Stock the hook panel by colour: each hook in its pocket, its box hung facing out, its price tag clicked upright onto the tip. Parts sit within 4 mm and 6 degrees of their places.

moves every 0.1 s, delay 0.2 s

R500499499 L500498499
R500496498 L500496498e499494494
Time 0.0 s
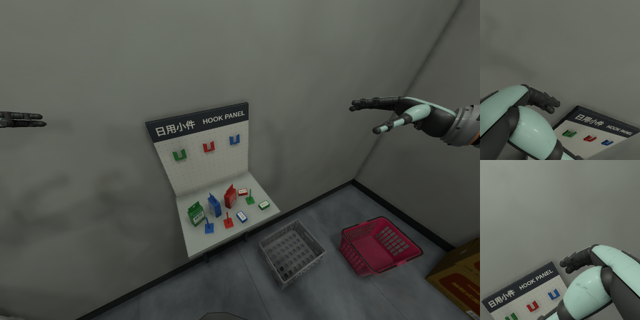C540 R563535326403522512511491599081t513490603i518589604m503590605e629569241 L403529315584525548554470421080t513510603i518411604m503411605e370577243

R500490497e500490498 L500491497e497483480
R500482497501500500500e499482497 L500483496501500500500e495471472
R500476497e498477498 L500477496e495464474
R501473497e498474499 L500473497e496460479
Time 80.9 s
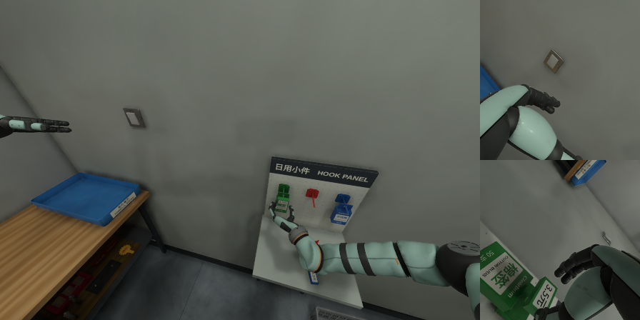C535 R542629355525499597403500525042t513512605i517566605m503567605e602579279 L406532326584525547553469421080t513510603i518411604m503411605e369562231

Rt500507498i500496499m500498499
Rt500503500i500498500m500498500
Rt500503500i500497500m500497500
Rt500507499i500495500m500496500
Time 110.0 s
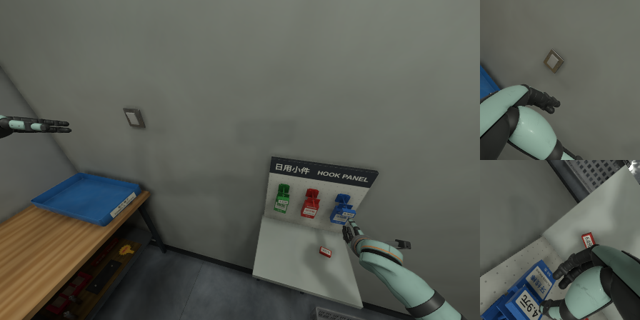C535 R599636336517513598515598484038t513514605i518567605m503563605e614609233 L406532326584525547553470421080t513510603i518411604m503411605e369562231

R496529502475488482500e493497529
R496528503474488482500e489499531
R496527503474488482500e484500532
R496526504475488482500
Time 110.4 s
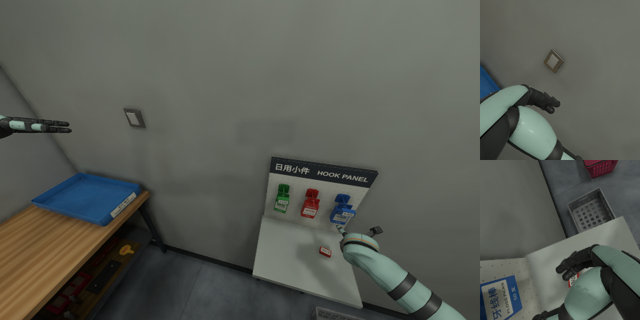C535 R596650335508546588547577456059t512503605i518575605m503575605e611607244 L406532326584525547553470421080t513510603i518411604m503411605e369562231

R496526504475488481500
R496526504475488481500
R497525505476488482500
R498522504478490484500
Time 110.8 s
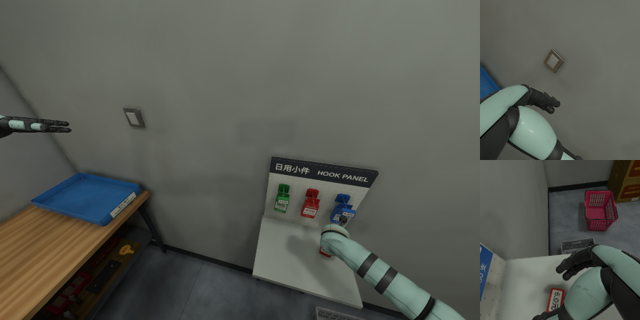C535 R595663336511574566574538445060t512503605i518576605m503575605e601607259 L406532326584525547554470421080t513510603i518411604m503411605e369562231

R499517503482492486500
R499511501488494491500
R500504499495497496500
hold
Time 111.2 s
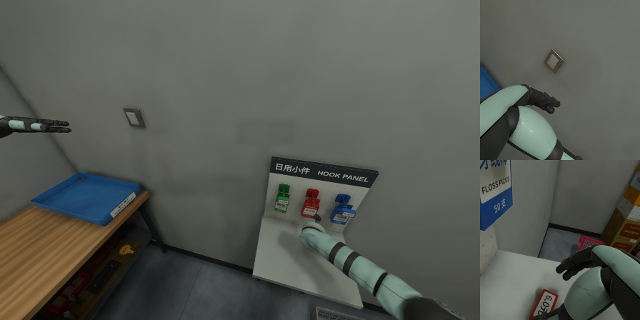C535 R594673338522587543587503450060t512503605i518576605m503575605e589607268 L406532326584525547554469421080t513510603i518411604m503411605e369562231

hold
hold
hold
R501507501
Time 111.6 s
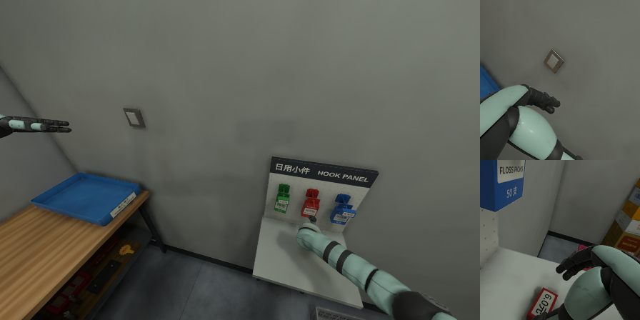C535 R594674338523588541587500451060t512503605i518576605m503575605e588607269 L406532326584525547553470421080t513510603i518411604m503411605e369562231

R502515501t500503500i500498500m500497500
R502515501t500505500i500495500m500495500
R502513501500500501500
R502512500i500499500m500499500
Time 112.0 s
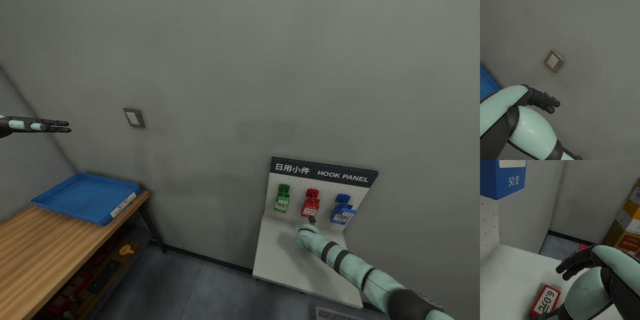C535 R594678338523588541587500451058t512504605i518575605m503574605e584607270 L406532326584525547553469421080t513510603i518411604m503411605e369562231

R501510500t501507500i500496500m500498500
R501505500t500501500i500499500m500499500
Rt500505500i500496500m500497500
R500499499500500500500t500498500i500501500m500499500
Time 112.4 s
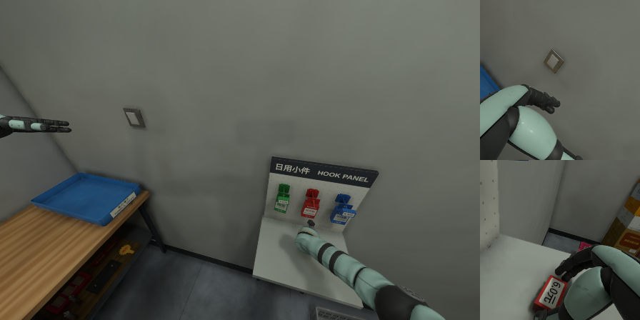C535 R595683339523588541587500451050t512508605i518571605m503571605e581607272 L406532326584525547553470421080t513510603i518411604m503411605e369562231

Rt500502500i500498500m500497500
Rt500504500i500495500m500495500
Ri500495500
Rt500504500i500495500m500495500
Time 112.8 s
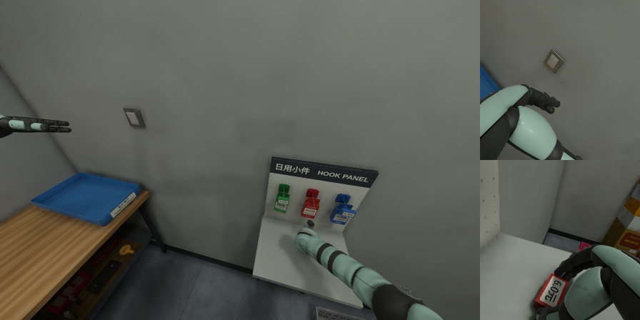C535 R595684339523588541587500451046t513511605i518569605m503569605e580607272 L406532326584525547553470421080t513510603i518411604m503411605e369562231

Rt500502500i500499500m499500500
Rt500506499i500497499m500499499
Rt501511498i500494499m500498499
Rt501512498
Ri499492499m500496499
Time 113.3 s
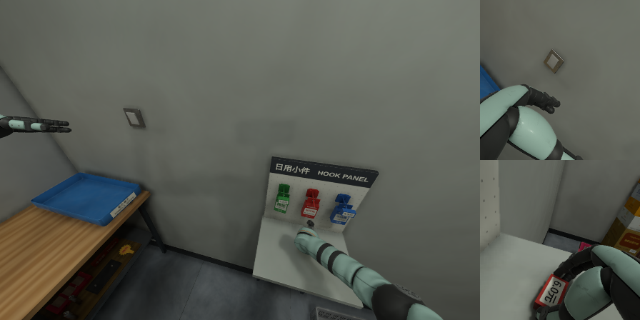C535 R595684339523588541587500451041t513513605i518566605m503567605e580607272 L406532326584525547553469421080t513510603i518411604m503411605e369562231

R501499499m500496500
hold
Ri500492499
hold
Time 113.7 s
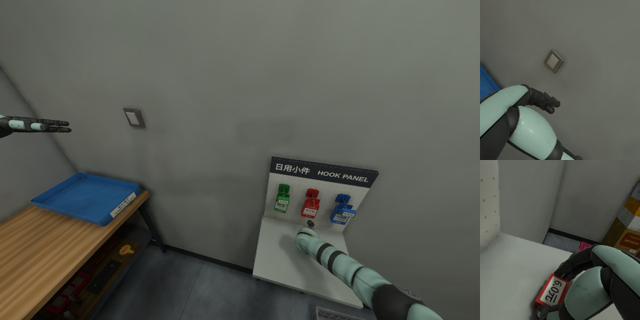C535 R595684339523588541587500451040t513514604i517566605m503566605e580607272 L406532326584525547553470421080t513510603i518411604m503411605e369562231

hold
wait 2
R501500499
hold
hold
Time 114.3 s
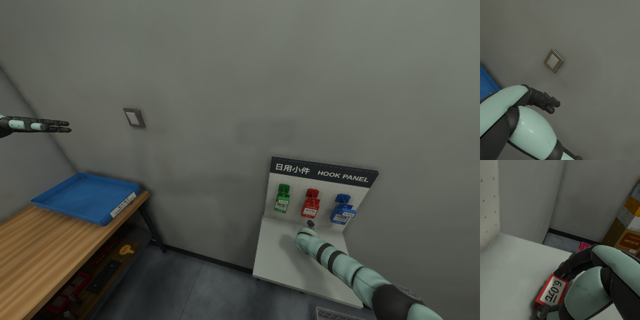C535 R595684339523588541587500451040t513513604i518566605m503566605e580607272 L406532326584525547553470421080t513510603i518411604m503411605e369562231

R501489499
R500478498501501502500
R496479493503508508500
R490485487506516515500
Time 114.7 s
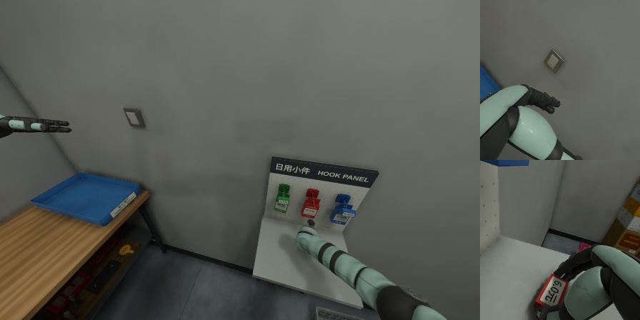C535 R595679338522588541587501451040t513513604i518566605m503566605e585607270 L406532326584525547553469421080t513510603i518411604m503411605e369562231

R488487486508521519500
R488487487508523521500
R488486490509524522500
R488485492509524523500
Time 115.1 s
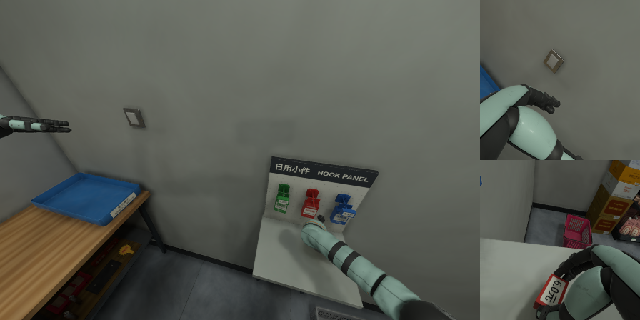C535 R589673333511588546565528430040t513513604i518566605m503566605e592609264 L406532326584525547553470421080t513510603i518411604m503411605e369562231

R489484494509523523500
R489483496509523523500
R490482498508524522500
R490480500508524522500
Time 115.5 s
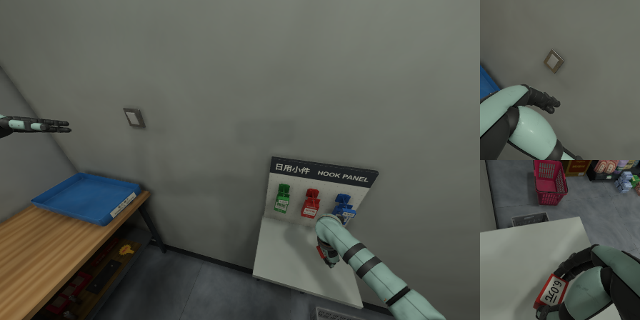C535 R583666331500583556523555420040t513513604i518566605m503566605e597611257 L406532326584525547553469421080t513510603i518411604m503411605e369562231

R491479502509523523500
R492478503509523522500
R492478504509523522500e498509485
R492477506509523522500
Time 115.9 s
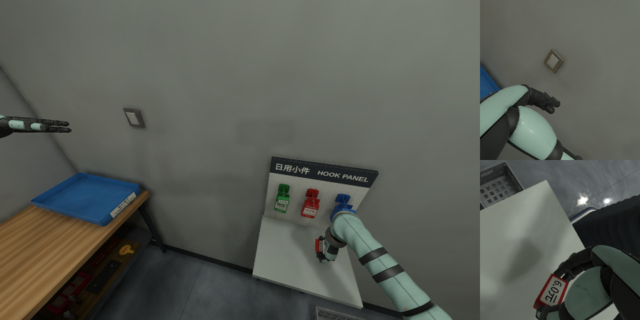C535 R579657333496574568473564428040t513513604i518566605m503566605e599613250 L406532326584525547553469421080t513510603i518411604m503411605e369562231

R493476508509523522500
R493476509509523522500t499511499
R493475510509523522500
R494474511510523522500e484514489
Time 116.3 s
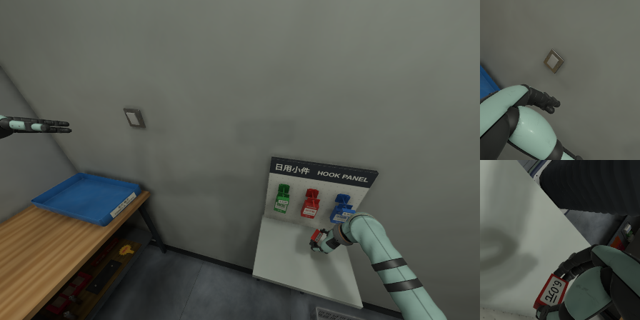C535 R575647337499563578431556454040t513513604i518566605m503566605e597618245 L406532326584525547553470421080t513510603i518411604m503411605e369562231

R495475512510523522500e479515490
R495475513509523522500e477514493
R495476514509523522500e473513494
R497479513509523521500t502511498i500493499m500496499e472512494
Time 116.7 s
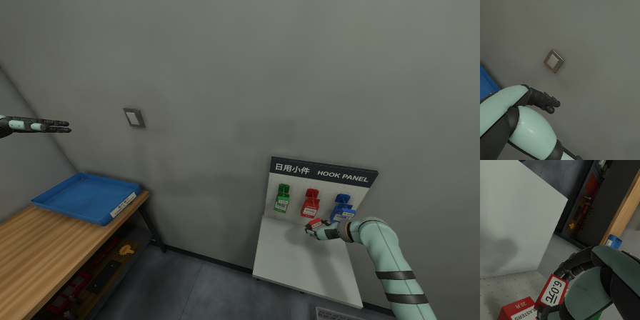C535 R573635343509553584405531491040t511513605i518565605m503566605e589624241 L406532326584525547553470421080t513510603i518411604m503411605e369562231

R498484510508520518500e482508492
R499490506507516514500e493505490
R500495502504509508500e498503493
hold
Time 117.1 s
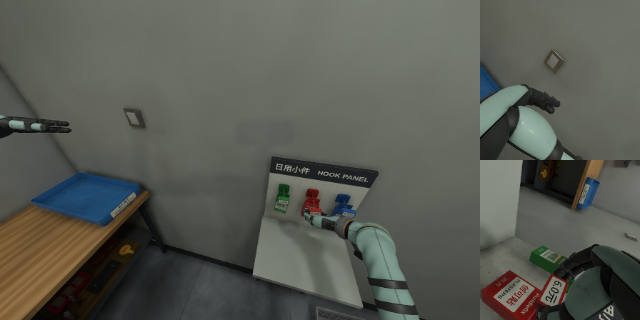C535 R572628347521547585403503523040t512513604i518565605m503566605e581627238 L406532326584525547553469421080t513510603i518411604m503411605e369562231

Rt501508499i500495499m500497499
R501499500
hold
Ri499495500
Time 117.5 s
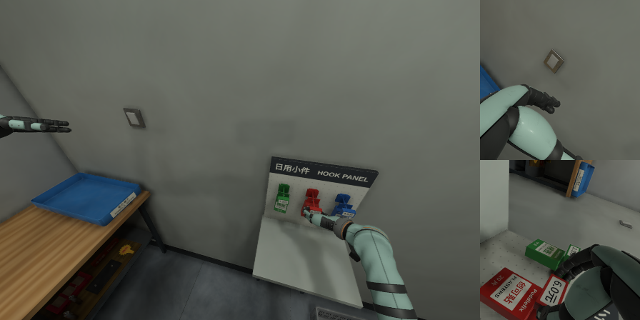C535 R572628347522547585403500525040t513513604i518566605m503566605e581627237 L406532326584525547553470421080t513510603i518411604m503411605e369562231

R501499501501500500500t500510499i499494500
R502499504502500500500t500511499i499493500m500496500
R503499506502500499500
R503499506t500509499i500494499m500497499
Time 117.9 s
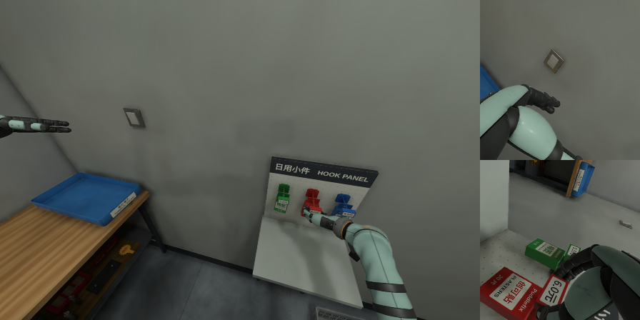C535 R572628349522546586403500525040t513513604i517566605m503566605e581627238 L406532326584525547553470421080t513510603i518411604m503411605e369562231

R502499505t500507499i500495499
R502499504
R502499503t500508499
R502498502
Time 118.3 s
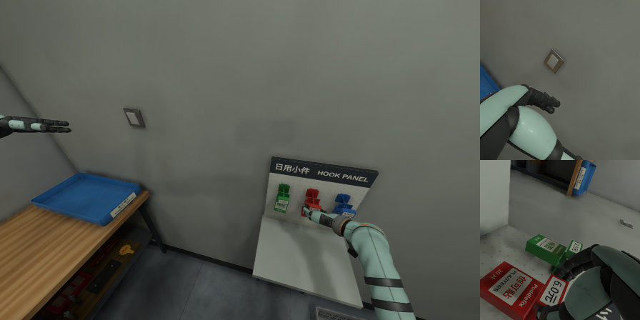C535 R573628351523545586403501525040t512513604i517565605m503566605e581627240 L406532326584525547553470421080t513510603i518411604m503411605e369562231

R502498501t500510499i500494500
R501499500t501511499
Rt501512498i500493499
Rt501510499i500494499
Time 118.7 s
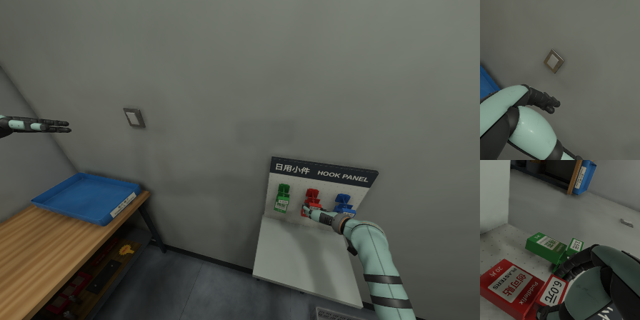C535 R573628352523545586403501525040t512513604i518565605m503566605e582626241 L406532326584525547553470421080t513510603i518411604m503411605e369562231

Rt500508499i500495499
Rt500504500i500498500m500499500
Rt499500500i500500501m500499500
Rt500499500i500501500m500501500
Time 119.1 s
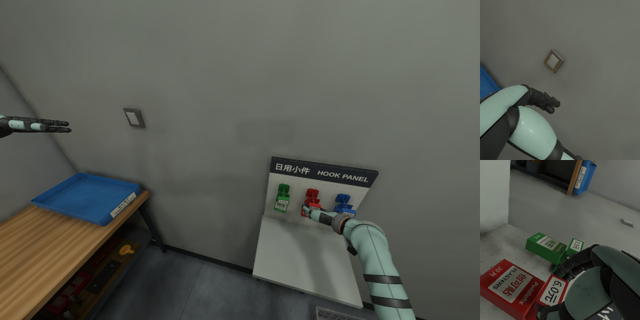C535 R573628352523545586403501525040t512513605i518566605m503566605e582626241 L406532326584525547553470421080t513510603i518411604m503411605e369562231

Rt500499500i500501500m500502500
Rt500498500i500502500m500503500
Rt500497500i500503500m500503500
Rt500496500i500504500
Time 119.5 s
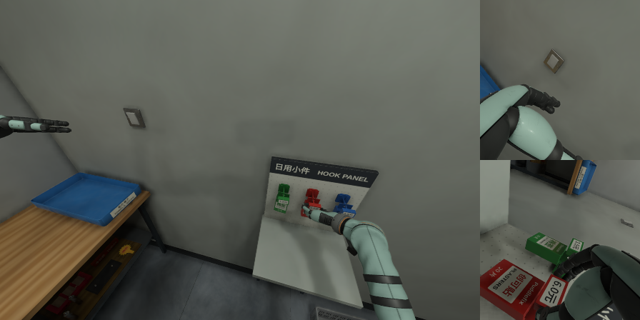C535 R573628352523545586403501525043t512511605i518567606m503568605e582626241 L406532326584525547553470421080t513510603i518411604m503411605e369562231

hold
hold
Rt501500500
R501499498504500500500
R500500495510500498500
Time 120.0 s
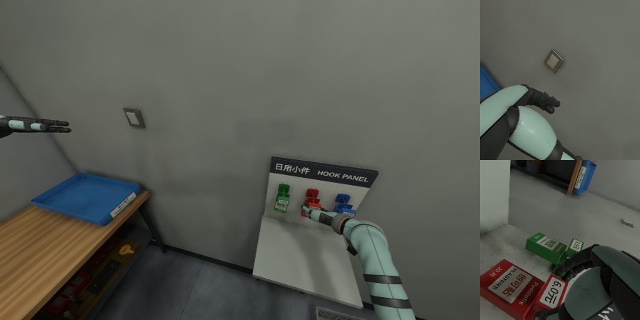C535 R573628352523545586403501525050t512508605i518571606m503570605e582626241 L406532326584525547553470421080t513510603i518411604m503411605e369562231

R499501492516500496500e502505478
R498502490521500495500e506504474
R499503490521500495500e503504477
R500502492517500496500e501503483
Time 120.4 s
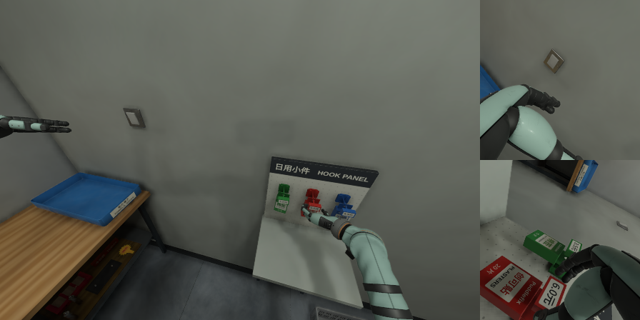C535 R572628350524528593403500525050t513508605i518571606m503570605e582628232 L406532326584525547553469421080t513510603i518411604m503411605e369562231

R501501495511500497500t500505500i500496500m500495501
R501500498t500511500i500490500m500489501
Rt500511500i500490500m500488501
Rt500511500i500489500m500495500
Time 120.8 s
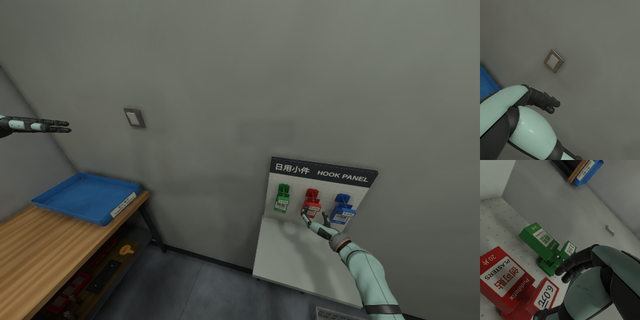C535 R572629348525506597403500525046t513510605i518570606m503568605e582629228 L406532326584525547553470421080t513510603i518411604m503411605e369562231

Rt500504500m500495500
Rt500504500
Rt500502499i500496499m500496499
Rt500502500i500499500m500499500
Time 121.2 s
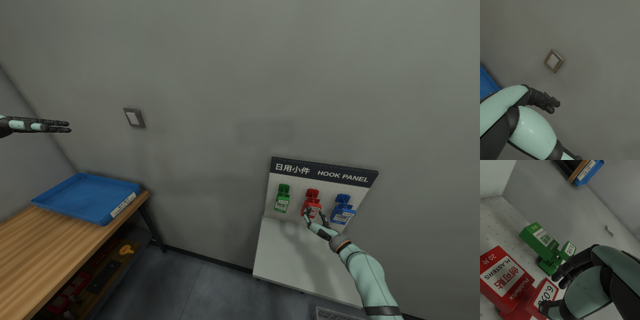C535 R572629347525506597403500525025t513520605i518558606m503559606e582629227 L406532326584525547553470421080t513510603i518411604m503411605e369562231

R502499502
R503499505i500501500
R503499507
R503499507
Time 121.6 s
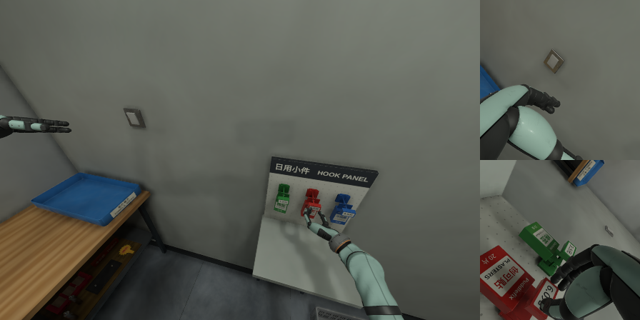C535 R572629348525506597403500525022t513522605i518556606m503557606e582629229 L406532326584525547553470421080t513510603i518411604m503411605e369562231

R502499505
hold
Rm501500500
hold
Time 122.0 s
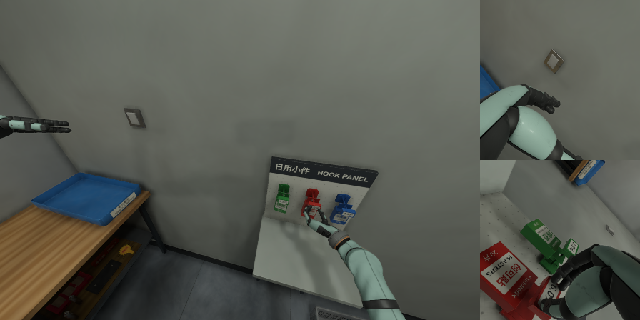C535 R572628351525505597403500525022t513522605i518556605m503556605e583629231 L406532326584525547553470421080t513510603i518411604m503411605e369562232

Rt499500499m501501500
R503500504
R504499507
R504499510m500501501
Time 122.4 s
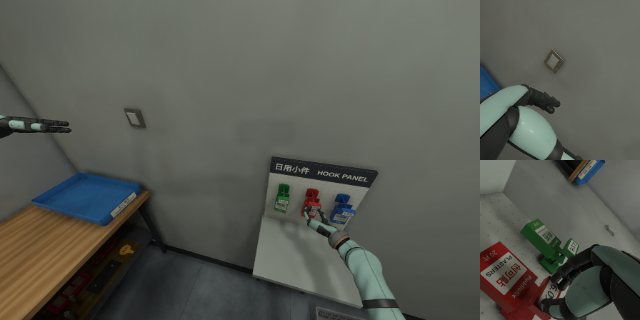C535 R572628351525505597403500525022t513522604i518556605m504556605e583629231 L406532326584525547553470421080t513510603i518411604m503411605e369562232

R505499513i500499500
R505500513t500506499i500496499m499500500
R506500513t501512498i500492498m500498500
R505500511t501516496i499490497m500496499
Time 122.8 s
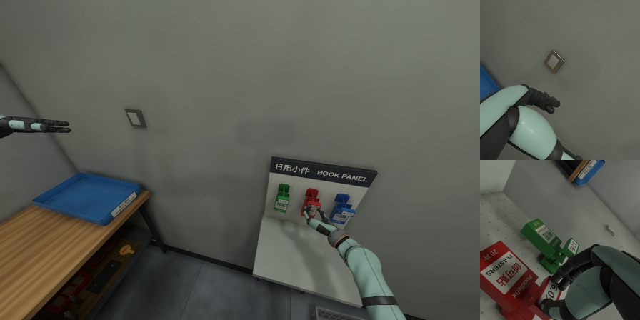C535 R573628353525505597403500525022t513521604i518556605m504556604e584628234 L406532326584525547553470421080t513510603i518411604m503411605e370562234

R504500508
R501501505
R501501500t500504499i500501501m500499501
R502500498t500496502i500504502m500502503
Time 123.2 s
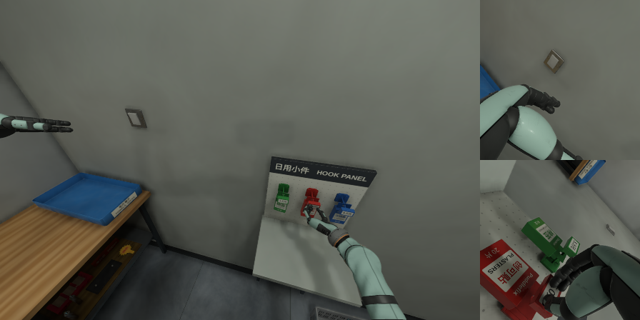C535 R573628353525505597403500525004t514533601i517547602m504553602e583628233 L406532326584525547553470421080t513510603i518411604m503411605e369562233

R502499498t499486504i501510503m499505503
Rm499507503
Rt499491502m499507503
Rt500496501m500506502
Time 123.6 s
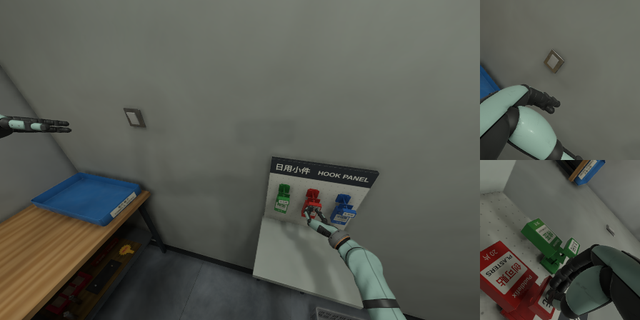C535 R573628350525505597403500525007t514531602i517551604m504552604e583628230 L406532326584525547553470421080t513510603i518411604m503411605e369562231

R500500500t500496501i500501500m500506502
R498499493t500493500i500504500m500509501
R496498484m500509501
R495495477t500497500m500502499
